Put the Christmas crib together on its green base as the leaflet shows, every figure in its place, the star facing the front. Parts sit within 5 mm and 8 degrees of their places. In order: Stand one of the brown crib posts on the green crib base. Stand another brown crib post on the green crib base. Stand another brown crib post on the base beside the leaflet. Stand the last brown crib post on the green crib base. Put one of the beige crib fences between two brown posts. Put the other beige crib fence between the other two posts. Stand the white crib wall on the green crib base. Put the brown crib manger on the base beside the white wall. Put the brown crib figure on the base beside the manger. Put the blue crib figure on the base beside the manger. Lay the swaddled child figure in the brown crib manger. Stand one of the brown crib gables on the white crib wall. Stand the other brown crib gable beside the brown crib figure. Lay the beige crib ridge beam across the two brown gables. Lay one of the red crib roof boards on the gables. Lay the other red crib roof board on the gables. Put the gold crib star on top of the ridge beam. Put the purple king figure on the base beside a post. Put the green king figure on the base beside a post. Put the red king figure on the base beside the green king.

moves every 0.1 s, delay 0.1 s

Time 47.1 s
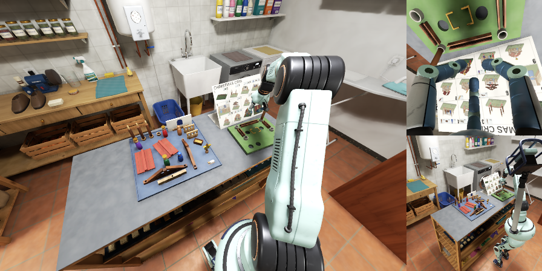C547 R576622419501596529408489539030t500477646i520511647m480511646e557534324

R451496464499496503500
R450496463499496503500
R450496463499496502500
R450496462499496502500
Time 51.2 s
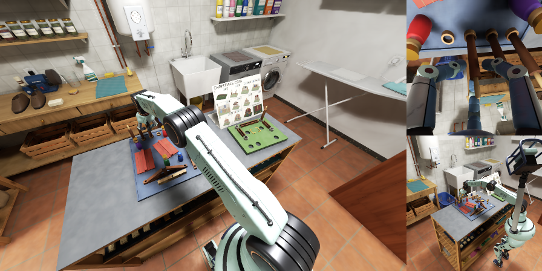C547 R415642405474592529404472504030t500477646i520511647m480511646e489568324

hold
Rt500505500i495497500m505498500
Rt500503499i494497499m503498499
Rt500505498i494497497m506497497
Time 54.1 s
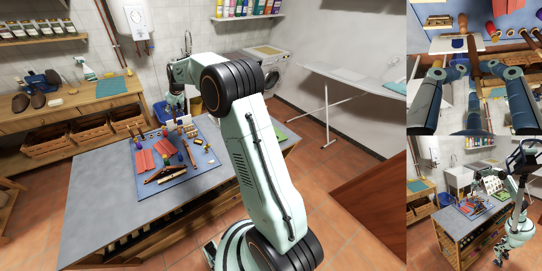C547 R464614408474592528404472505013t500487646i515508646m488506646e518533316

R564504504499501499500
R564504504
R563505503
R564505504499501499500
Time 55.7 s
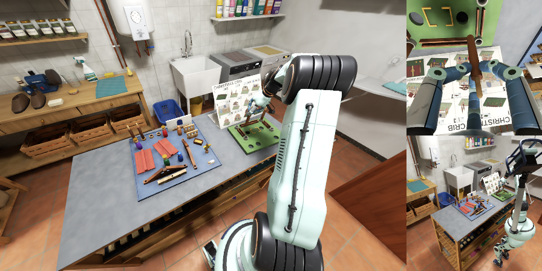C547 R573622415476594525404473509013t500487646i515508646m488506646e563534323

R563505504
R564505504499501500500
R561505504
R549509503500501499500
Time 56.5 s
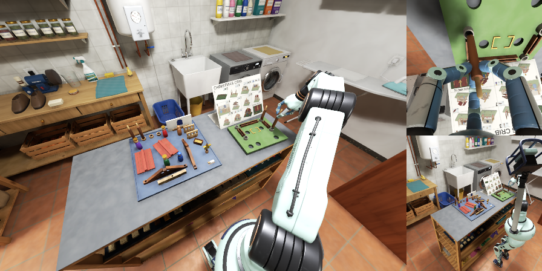C547 R619629418477594524404473511013t500487646i515508646m488506646e588557331

Ri485491492m513494493
R500500500
R500501500
R500504500
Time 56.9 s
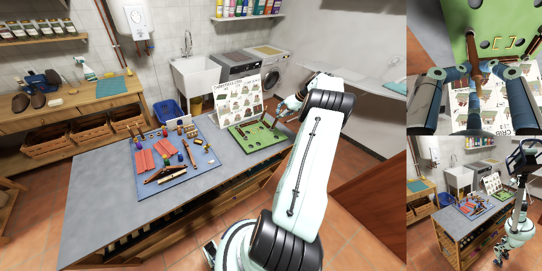C547 R620630418477594524404474511013t500487646i515508647m488506646e588557331

R500505500
R500506500
R500506500
R500506500
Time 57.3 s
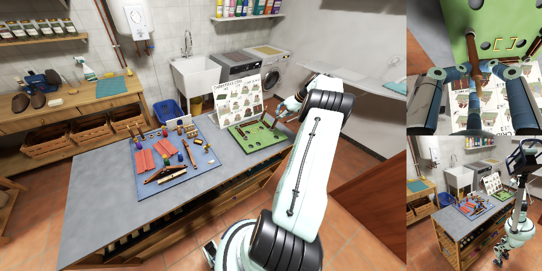C547 R620632418477594524404474511013t500487646i515508647m488506646e588557331

R500505500
R500505500
R500506500
R500506500
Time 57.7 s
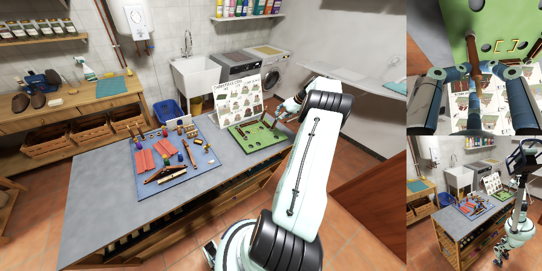C547 R620635418477594524404474511013t500487646i515508647m488506646e588558332

R500505500
R500505500
R500506500
R500505500
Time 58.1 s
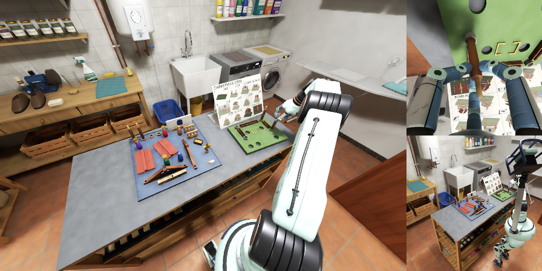C547 R620637418477594524404474511013t500487646i515508647m488506646e588559332

R500505500
R500506500
R500506500
R500506500
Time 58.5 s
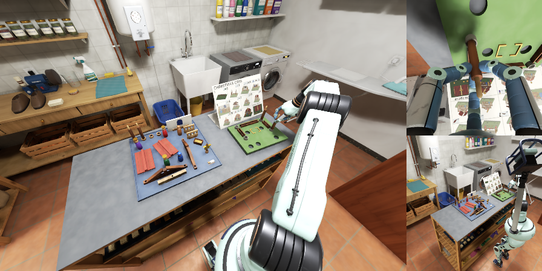C547 R620640418477594524404474511013t500487646i515508647m488506646e588560332

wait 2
Rt500508496i488493493m511496494
Rt500503499i495497498m504498498
R500501500t500499500i501500500m499500500
Rt500497500i503501500m498501500
Rt500495500i504502500m496502500
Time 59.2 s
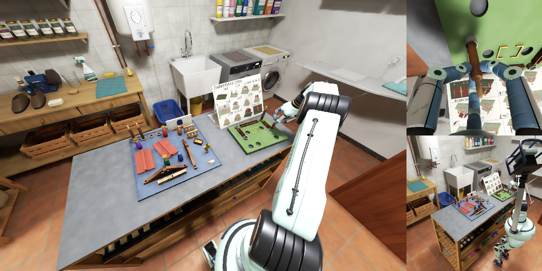C547 R620641418477594524404474511015t500487647i516509647m487507647e588560333

Rt500491500i506504500m493505500
Ri504503500m494504500
Rt500496500i501501500
R500498500i499500500m499501500
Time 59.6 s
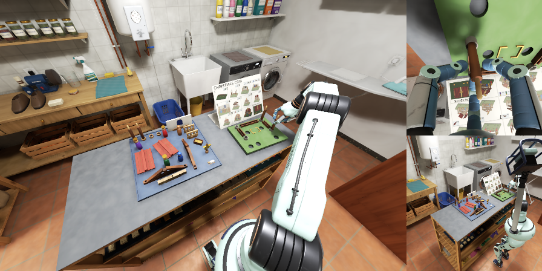C547 R620641418477594524404474511029t500478646i521512647m481511647e588560332

R500488500
R500475500
R498459500
R493449499
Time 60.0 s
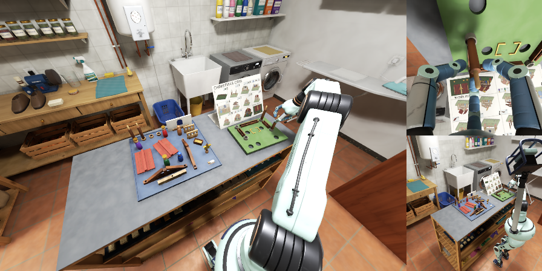C547 R620638418477594524404474511030t500477646i520512647m480512647e588558332

R473461497
R451480496500499501500
R439492495
R438499495500499501500
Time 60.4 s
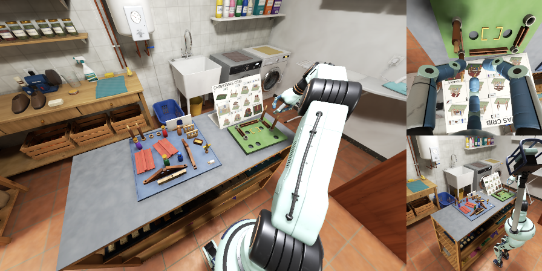C547 R608620417477594525404473511030t500477646i520512647m480512647e580546328

R438501495501499501500
R436502495
R436501494500500501500
R437501494500499501500
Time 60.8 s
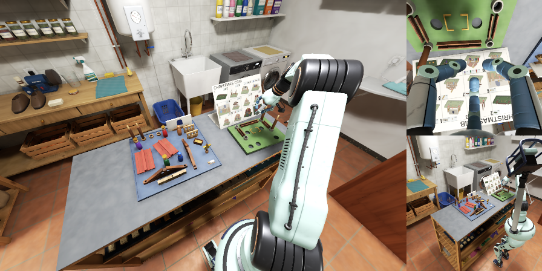C547 R580620415476594525404473510030t500477646i520512647m480512647e565534322

R436502495501499501500
R437502495
R437501495500499501500
R437501495500499502500
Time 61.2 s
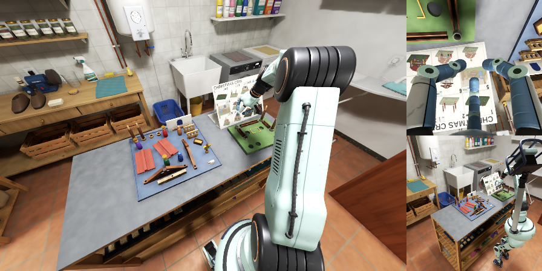C547 R556621412475593526404472509030t500477646i520512647m480512647e552528318

R437502495
R436502495501499501500
R436501495
R436501494501499501500
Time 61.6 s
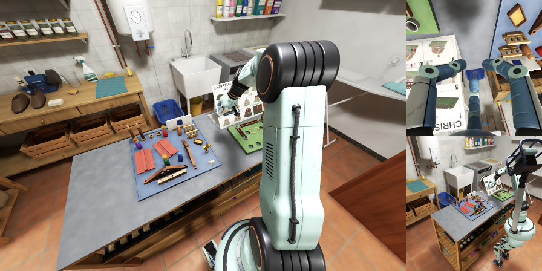C547 R528621410474593526405471508030t500477646i520512647m480512647e542526315

R436501494
R437502495501500502500
R436502495
R438502495501499501500
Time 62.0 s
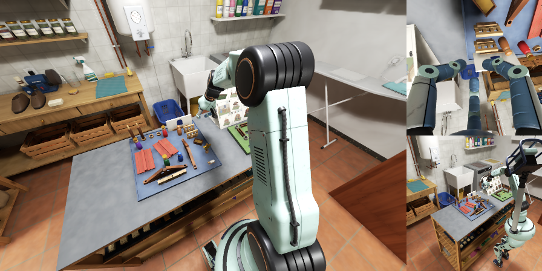C547 R496622407473592527405470507030t500477646i520512647m480512647e531527314

R438502495501499501500
R436501495501499501500
R437501495501499501500
R436501495501499502500
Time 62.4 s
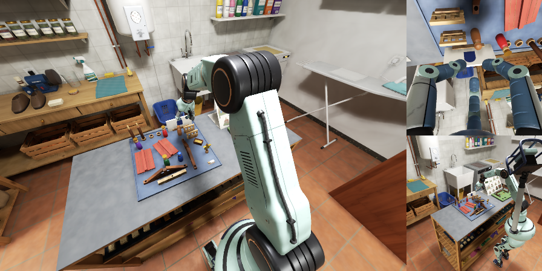C547 R469623405472592528405469506030t500477646i520512647m480512647e520531315

R437502495
R437502495
R436502495501499501500
R437502495502499502500
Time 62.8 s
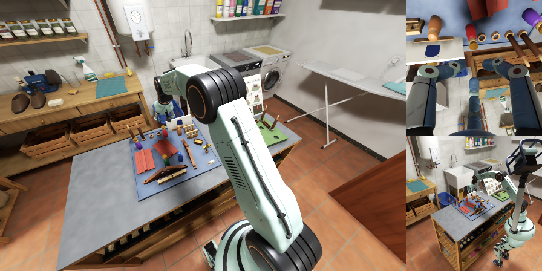C547 R441624403471591528405468505030t500477646i520512647m480512647e507540317

R437502494
R441501495
R452502496501499501500
R465502497
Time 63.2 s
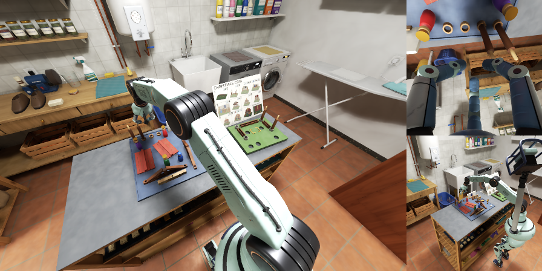C547 R414624400470591529406467504030t500477646i520512647m480512647e492556319

R481500499501500501500
hold
hold
hold
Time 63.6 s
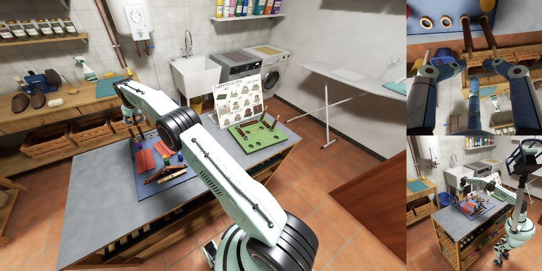C547 R404625399469590530406467503030t500477646i520512647m480512647e486566320

hold
hold
R500511501
R499522502
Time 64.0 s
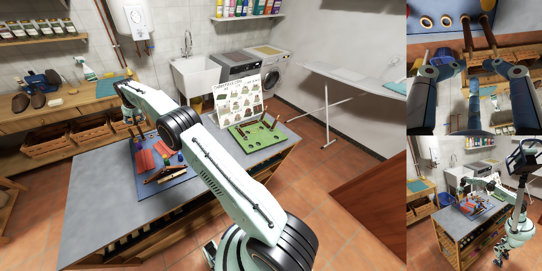C547 R404624399469590530406467503030t500477646i520512647m480512647e486566320

R499529501
R500531501501500500500
R501527500
R500521500
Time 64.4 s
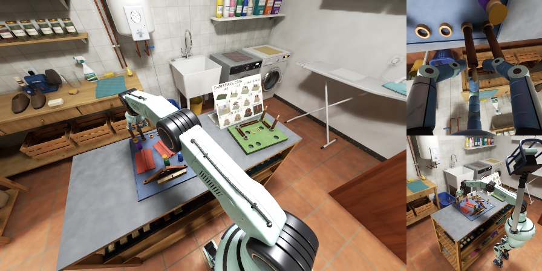C547 R404638400469590530406467503030t500477646i520512647m480512647e485569321

R500512500
hold
hold
hold
Rt500506500i495497500m505497500
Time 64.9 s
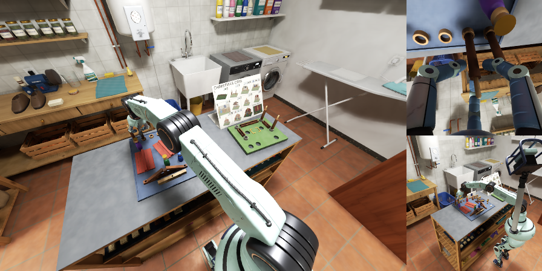C547 R404642400469590531406466503030t500477646i520512647m480512647e485570321

Rt500501499i498499499m502499499
Rt500505498i493496497m507496497
Rt500504500i496497500m504497500
Rt500503501i498499501m502499501
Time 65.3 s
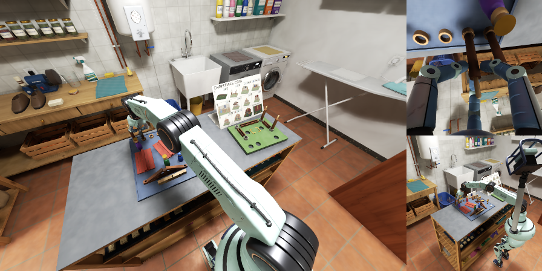C547 R404642400469590531406467503022t500480646i517510646m484509646e485570321

Rt500497501i502501501m499500501
Rt500501499i496498498m504498498
Rt500508497i490494495m510494495
R500499500t500512495i486492493m513492493
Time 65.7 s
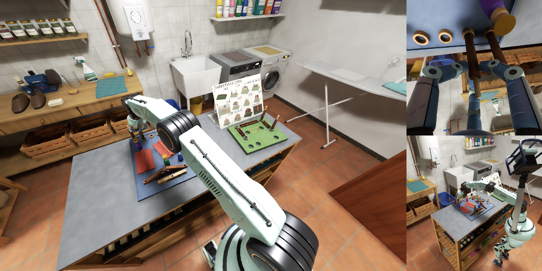C547 R404642400469590531406467503017t500482646i514508646m487508646e485570321

R500492500
R500485500m511494494
R500480500t500509496
R500480500
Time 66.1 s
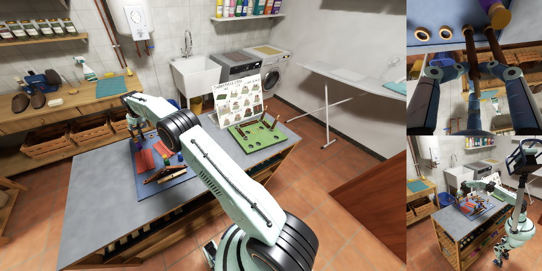C547 R404638400469590531406467503014t500484646i513508645m488506645e485569321

R499487500i489492494
hold
hold
hold
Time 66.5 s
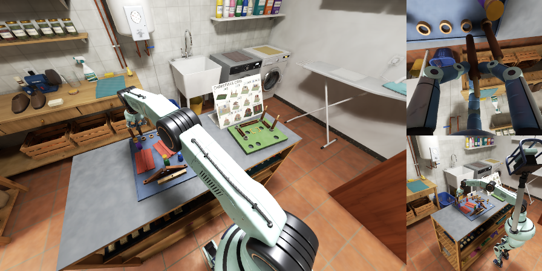C547 R404633400469590531406467503013t500484646i513508645m488506645e485567321

R505488500
R513478499
R531482497499500500500
R549493495
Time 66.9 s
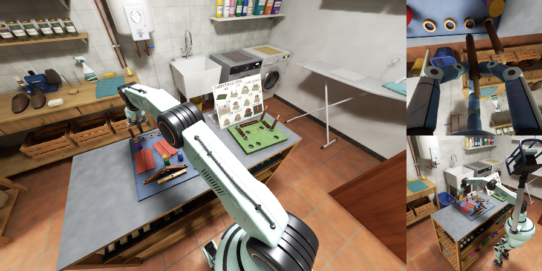C547 R408627400469590531406466503013t500484646i513508645m489506645e488563320

R559498494499501499500
R560499493498501498500m510496495
R559499493
R560499494
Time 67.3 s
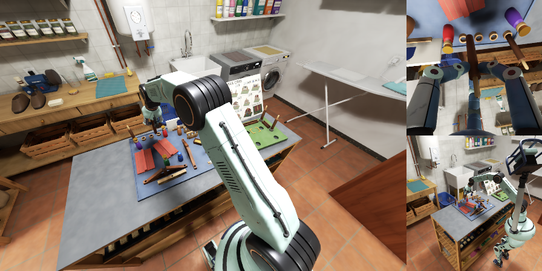C547 R433626397470591530406467504013t500484646i513508645m489506645e502542316

R561500494498501499500
R560500494498501498500
R560499494498501498500
R560499494
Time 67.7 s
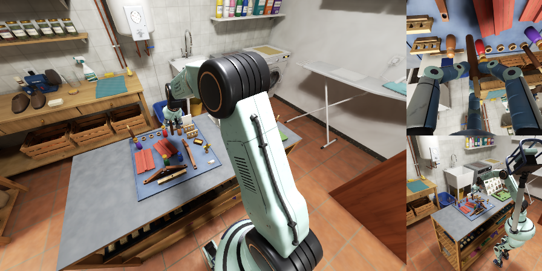C547 R460626394471591529405468505013t500484646i513508645m489506645e515530311

R560500497498500498500
R560500500
R559499508498501498500
R557499514
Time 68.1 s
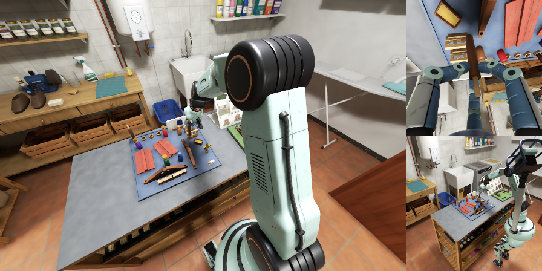C547 R486626393472592527405469506013t500484646i513508645m489506645e527523307

R557499520i489491493
R556500522499501498500
R556500524
R555500524499501499500
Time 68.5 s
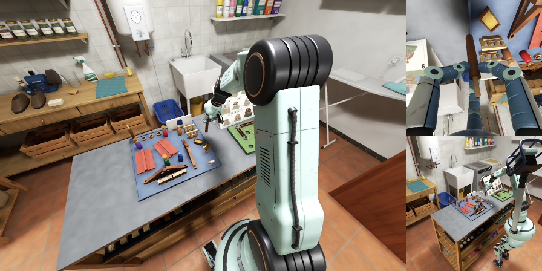C547 R511626402474593526405471508013t500484646i513507645m489506645e535524311

R555499523499501499500
R555499522499501498500
R556499523
R555500524499501499500
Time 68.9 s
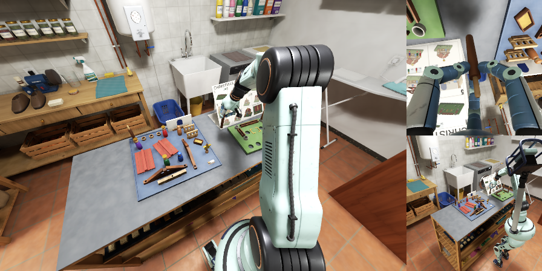C547 R535625412475594525404472509013t500484646i513507645m489506645e544528318

R554500523499501499500
R550502521
R534509514500501499500
R518516507
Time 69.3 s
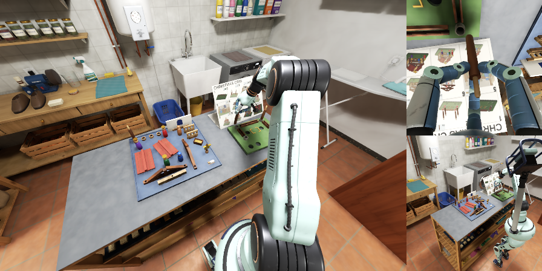C547 R557626422476594523404473510013t500484646i513507645m489506645e554537326

R506512503
R501504501
hold
hold
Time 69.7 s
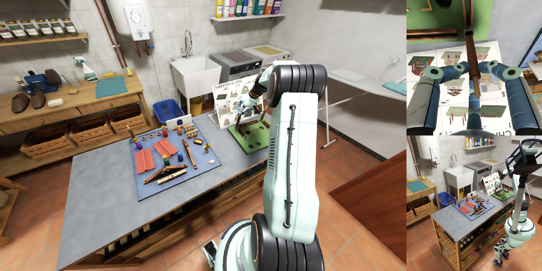C547 R560630423477594524404474511013t500484646i513507645m489506645e557540329

R500501500
R500503500
R500505499499500499500
R500505499
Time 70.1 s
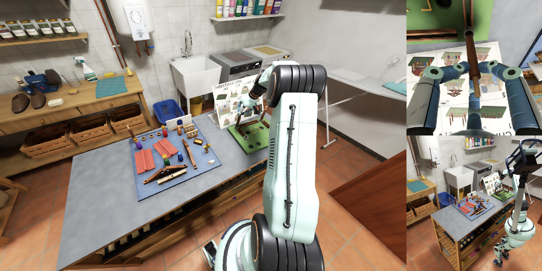C547 R560631423477594524404474511013t500484646i513507645m489506645e557540329

R499505500
R500506500
R500506500
R500506500
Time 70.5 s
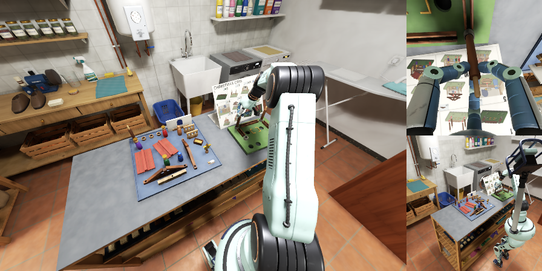C547 R560633423478595523404475511013t500484646i513507645m489506645e557541330

R500506500
R500505500
R500505500t500510495m509497496
R500506499
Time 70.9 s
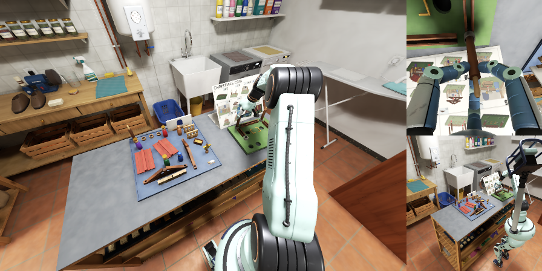C547 R560635423478595523404475511013t500484646i513507645m489506645e557542331

R500506500
R500505500
R500506500
R500506500
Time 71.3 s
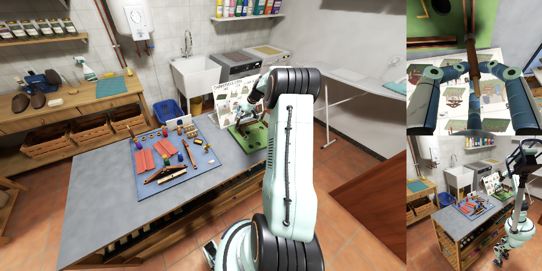C547 R560638423478595523404475511013t500484646i513507645m489507645e557543331

R500506500
R500506500
R500504500
R500502500
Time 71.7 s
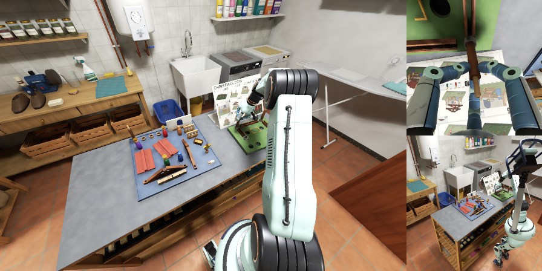C547 R560641423478595523404475511013t500484646i513507645m489507645e557544332

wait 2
Rt500506497i493494496m505497497
Rt500501500i499499500m501499500
Rt500498500i501501500m499501500
Rt500496500i503502500m497502500
Rt500496500i504502500m496502500
Rt500497500i503501500m497502500
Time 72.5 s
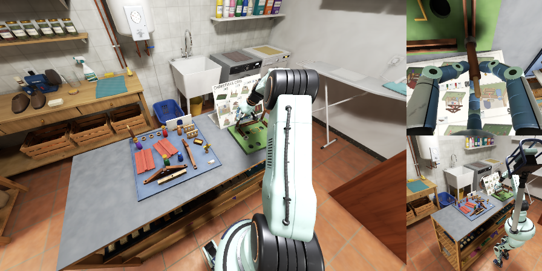C547 R560641423478595523404475511018t500482646i515509646m487508645e557544332

Ri503501500m496502500
Rt500498501m496502501
R500495500i502501501
R500483500
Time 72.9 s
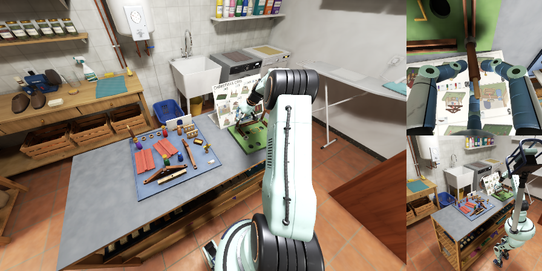C547 R560641423478595523404475511026t500479646i518510646m483510646e557544332

R499469500
R497455499m499501500
R488453498500500501500
R467467494501499501500
